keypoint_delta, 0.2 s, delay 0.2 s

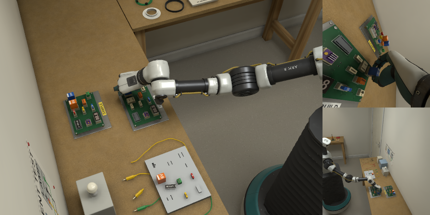R -145 1091 914, -17 85 51, -95 -1 -30, 21, tips 10 27 124, 23 62 125, 4 64 124, -10 43 56, -22 42 51. Base. Camera 1140, -1 80 60, 100 1 0

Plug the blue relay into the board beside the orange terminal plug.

R504505503482500495511501502t509539483i498480492m501483493r500500500l500500500 B500500500
